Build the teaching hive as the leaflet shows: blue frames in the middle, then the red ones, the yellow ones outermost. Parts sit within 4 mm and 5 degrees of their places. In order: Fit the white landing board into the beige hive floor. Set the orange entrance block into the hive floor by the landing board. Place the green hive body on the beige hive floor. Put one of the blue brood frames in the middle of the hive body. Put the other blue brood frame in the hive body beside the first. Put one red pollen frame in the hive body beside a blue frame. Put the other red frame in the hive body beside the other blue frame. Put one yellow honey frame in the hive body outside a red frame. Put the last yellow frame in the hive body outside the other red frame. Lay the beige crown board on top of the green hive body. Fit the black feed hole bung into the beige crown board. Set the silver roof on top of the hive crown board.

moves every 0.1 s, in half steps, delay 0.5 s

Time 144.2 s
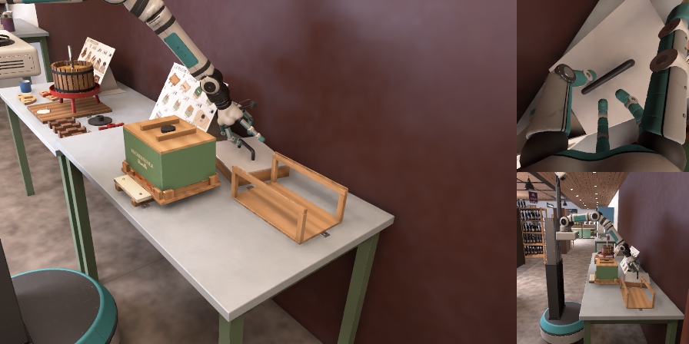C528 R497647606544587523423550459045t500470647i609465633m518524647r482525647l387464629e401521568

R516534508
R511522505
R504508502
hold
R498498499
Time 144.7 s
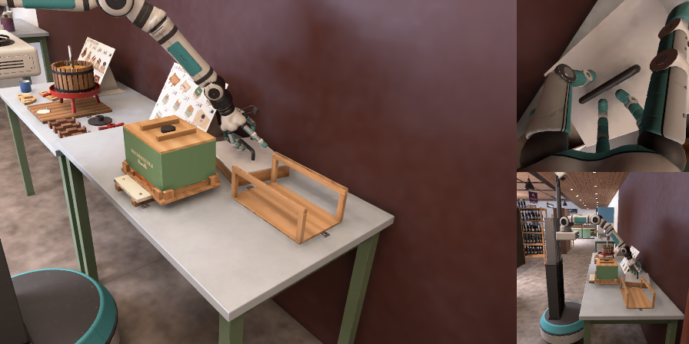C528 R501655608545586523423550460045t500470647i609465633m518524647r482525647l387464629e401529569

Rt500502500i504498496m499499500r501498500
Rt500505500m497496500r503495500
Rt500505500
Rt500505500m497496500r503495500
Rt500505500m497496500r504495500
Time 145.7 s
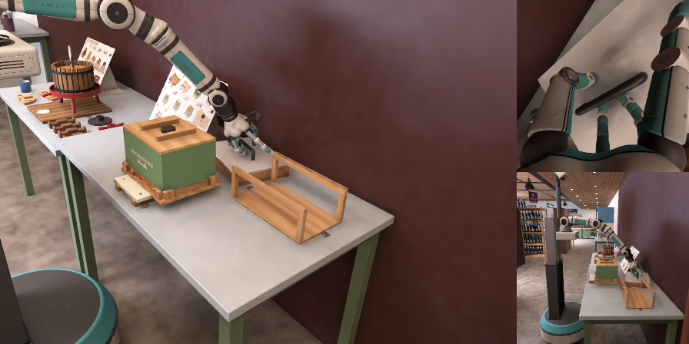C528 R503659609545586523423550460034t500476647i610464632m515521647r485520647l387464629e401539570

Rt500505500m497495500r504495499
Rt500505500m497495500r504495500
Rt500505500m496495500r503496500
Rt500505500m496495500r503495500
Rt500505500m496495499r504494502
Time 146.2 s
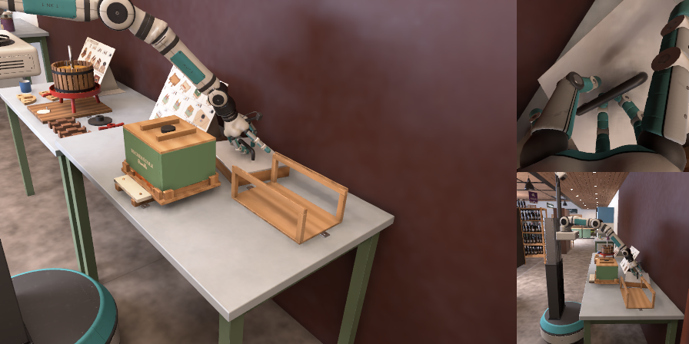C528 R503659609545586523423550460018t500483647i610464632m511515647r491513647l387464629e401539570

Rt500506500m495493501r501499499
Rt500503498m494493500r505495496
Rt500512491i500500499m491489491r511486487l502500502
R498492499t500521482i498501502m484481479r516479480l505501504
R498476499t500529474i495502504m480475470r520474473l507502506
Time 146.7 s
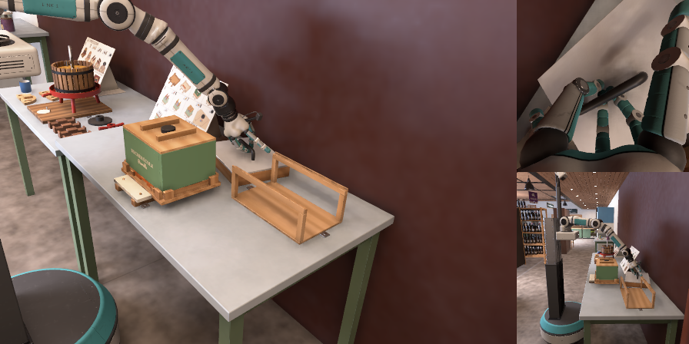C528 R503659609545586523423550460005t500491647i610464631m508509648r494508648l387464629e401539570

R499454497t500527476i495502504m481477473l506502505
R499426497i494502504m481477475r521473476l506502505
R496404498t500525478i494502504m481477476l506502505
R495390497500498500500i494502504l506502505
R491388496499496502500i493502504r521472474l505502504
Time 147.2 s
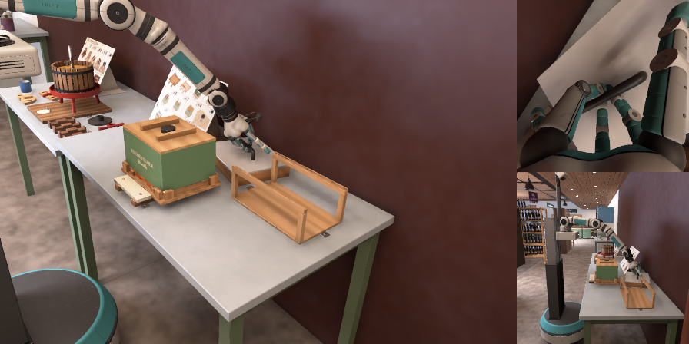C528 R503659609545586523423550460000t500497644i608465634m506505648r495505647l390464632e401539570

R484388488499494502500i493502504l502501502
R476392480499492502500i494502504
R464396472500492500500i494502503
R454402465500492500500
R443414458499494502500i498501501
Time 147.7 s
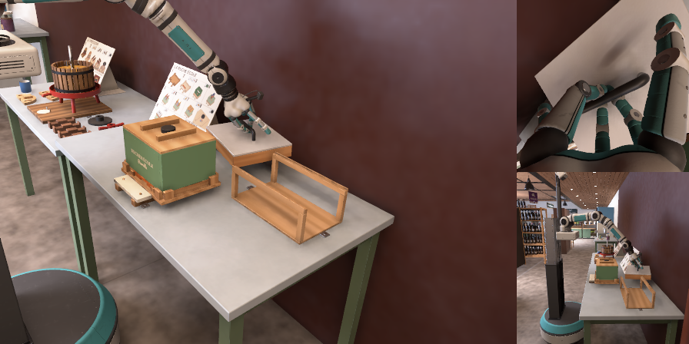C528 R503637609545586524424551460000t500498643i599468640m506505647r495505648l399467639e400520569

R430428452499494502500i498501501
R419446447499492502500
R414460442499492502500
R412474439499492502500
R409484440499492502500
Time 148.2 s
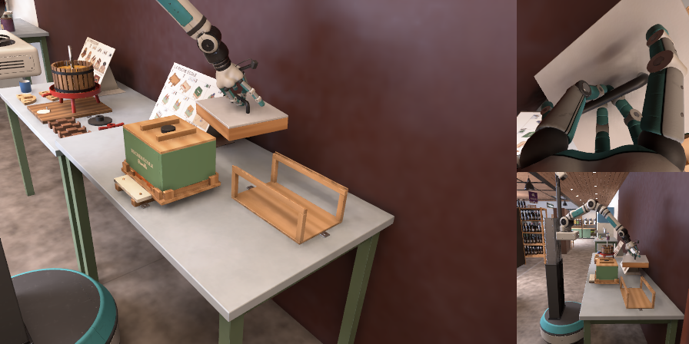C528 R494610602543586527427551455000t500498643i590471645m506505647r495505648l402468641e392493564

R407492439499492502500
R406496441499492502500
R406502441500492500500
R407506439500494500500
R415514445501494503500
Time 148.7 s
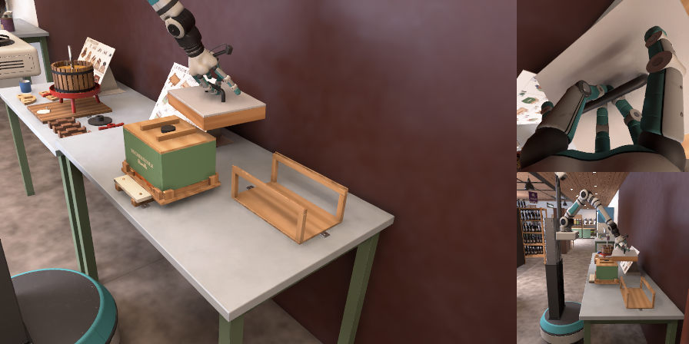C528 R472599587541586529430550450000t500498643i589471645m506505647r495505648l402468641e378472555

R428520455501494503500
R452528471499496502500
R475528484
R490518493499498502500
hold
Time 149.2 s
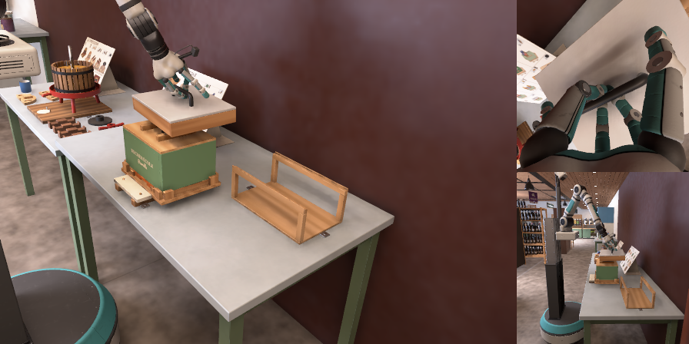C528 R447599571540586532433551445000t500498643i589471645m506505647r495505648l402468641e366461547

hold
hold
hold
hold
hold
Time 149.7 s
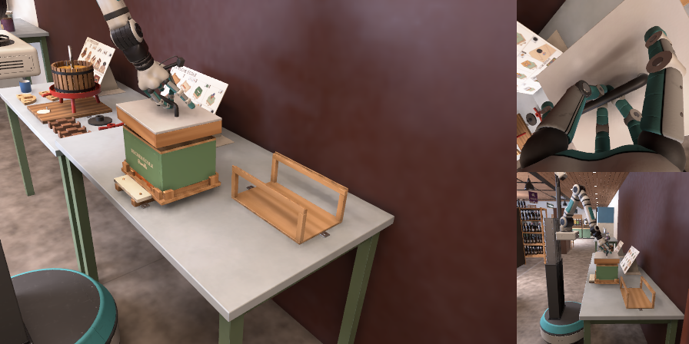C528 R439606566537587533434550443000t500498643i589471645m506505647r495505648l402468641e367462543

hold
R497506501500496500500
R496518503500494500500
R497520501
R498516499
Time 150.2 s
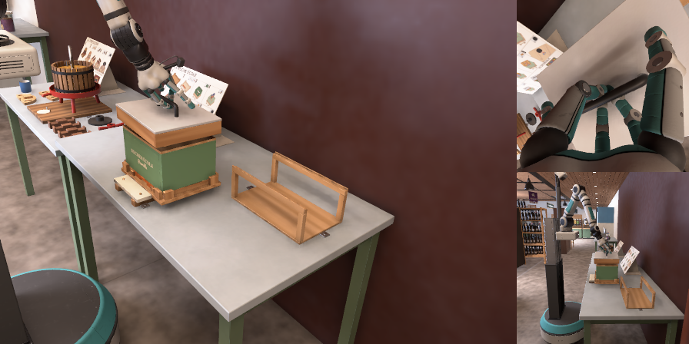C528 R439606566537587533434550443000t500498643i589471645m506505647r495505648l402468641e367462543

R496518498
R496518498
R496518498
R498518499
R496518498r522473474
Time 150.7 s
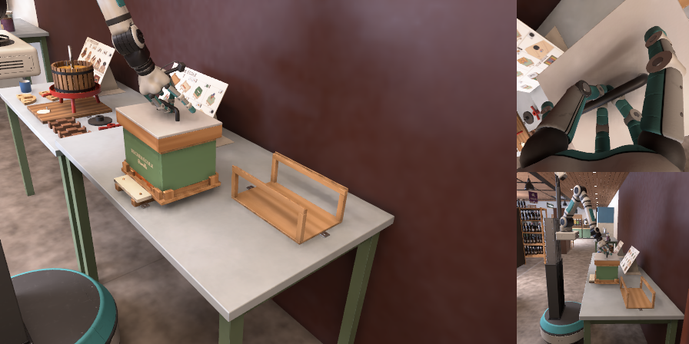C528 R439610567536587534436550441000t500498643i589471645m506505647r495505648l402468641e370464543

R496514498
R496506498
hold
hold
R498502499t500513490m489487489r512485488l499500499
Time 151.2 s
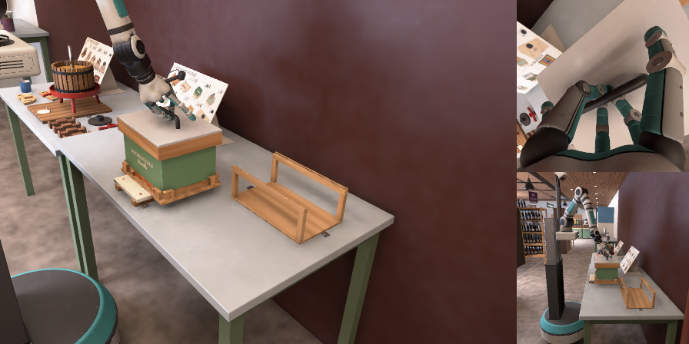C528 R439616566536587534436550441000t500498643i589471645m506505647r495505648l402468641e375468543

Rt500501500m499500500r500499500l499500500
Rt500498501i503499499m500501500r499502499l498499499
Rt500493502i513496493m501504500r497505498l491497493
Rt500489502i513496492m502506499r495510500l490497492
Rt500485502i513496492m504508499r494511499l493498494
Rt500485502i511496492m506510500r494510499l493498495
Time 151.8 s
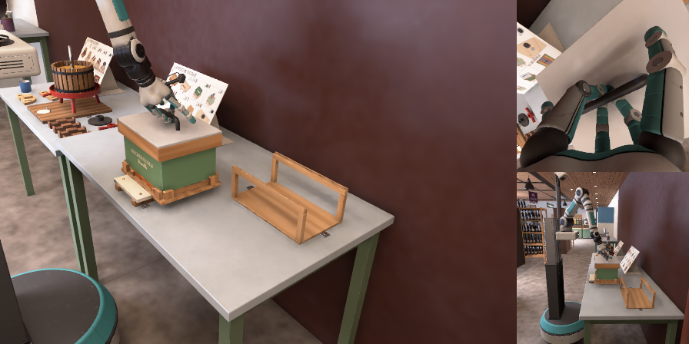C528 R439618567536587534436550441000t500498643i589471645m507505647r495505649l402468641e377470544

Rt500486501i510496491m507511500r492513499l489496490
Rt500490500i506498495m507510500r491514499
Ri504499496m506510501r492514500l492497493
Rt500498500m505510502r493512501
Ri504499496m505509502r494510502l497499497
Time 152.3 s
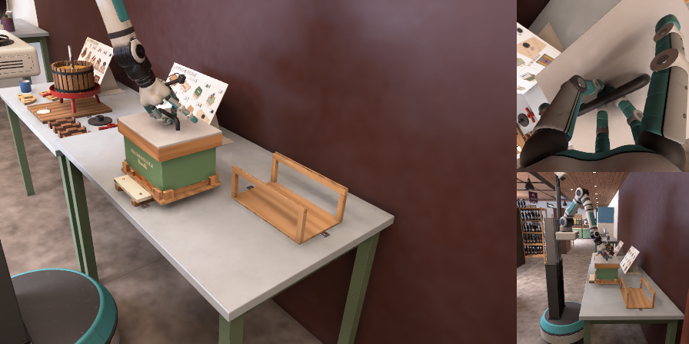C528 R439618566536587534436550441011t500486646i601467638m509511646r491511647l398467638e377470544

R493494497m505509503r495509504l498499498
R486482491i504499496l499500499
R481468484t500494500m507512502r494511503
R473452478t500490500i504498496m505508500r496506501
R459444474t500488500m505506499r497504500
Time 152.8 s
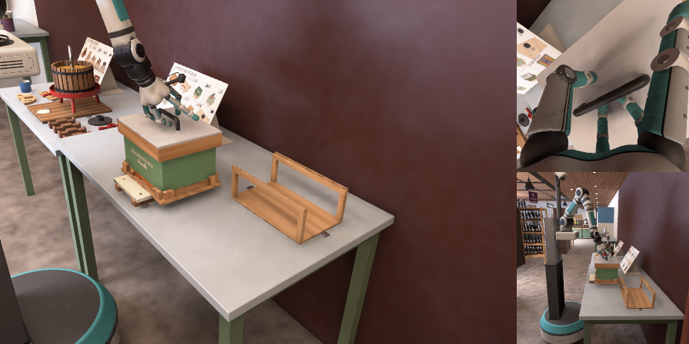C528 R439618567536587534436550441037t500472646i609465632m515519645r483522643l389464631e377470544

R443446471t500488500m504505499r497503499
R437452470t500488500m505506500r496505500
R440456472t500490500i502500498m505507500r495506500
R449464476
R464474483t500497500
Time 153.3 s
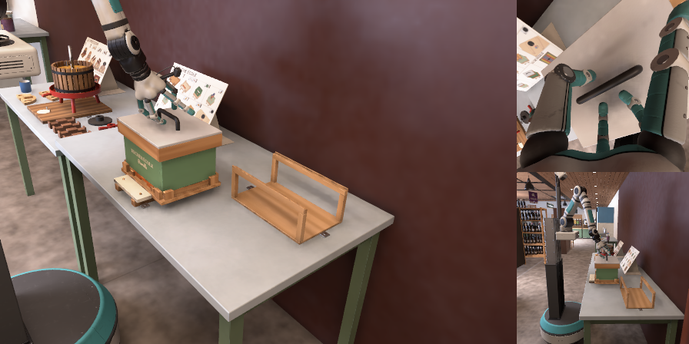C528 R435611564536587534436550441059t500467647i610465632m522532647r477534647l388464629e370464542

R480486491i502499498
R493494497
hold
Ri501500499
R498500499
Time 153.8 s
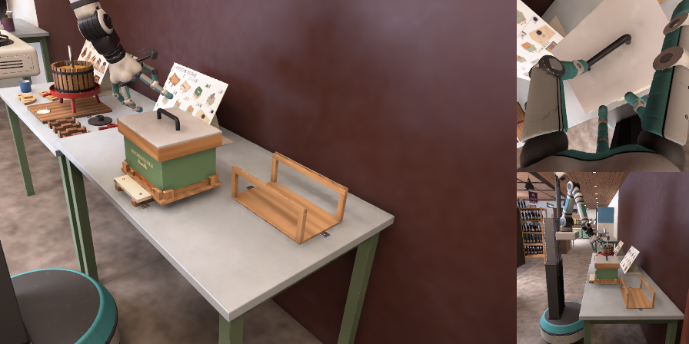C528 R420598556537587534436550442082t500451647i612464630m528540647r472540647l387464629e351453539

hold
hold
Ri502499498
hold
hold
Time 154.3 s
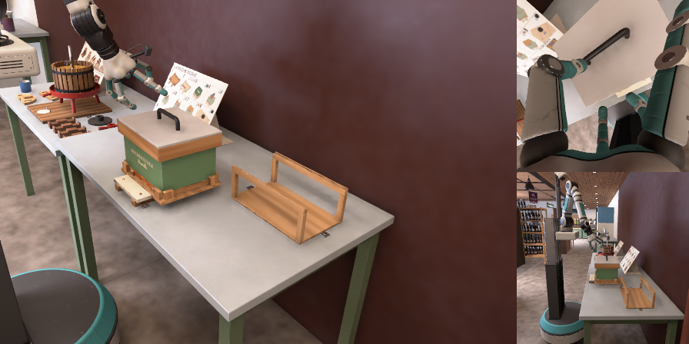C528 R417597555536587534436550441084t500450647i613463629m529541647r471541647l387464629e347452538

Ri501500499
hold
hold
hold
hold
hold
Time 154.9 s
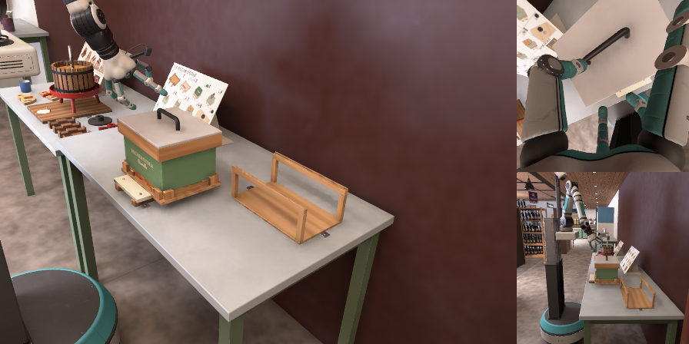C528 R417597555536587534436550441084t500450647i613463629m529541647r471541647l387464629e347452538

hold
hold
hold
hold
hold
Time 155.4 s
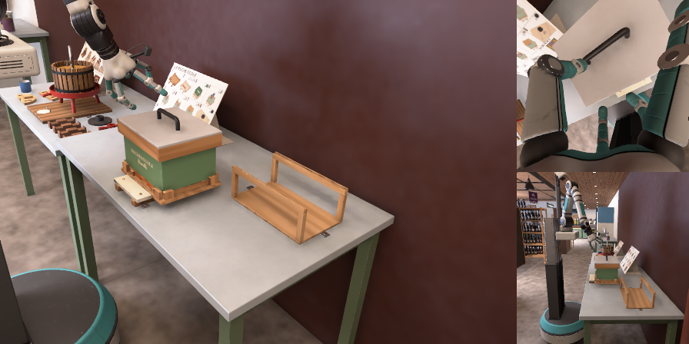C528 R417597555536587534436550441084t500450647i613464629m529541647r471541647l387464629e347452538

done
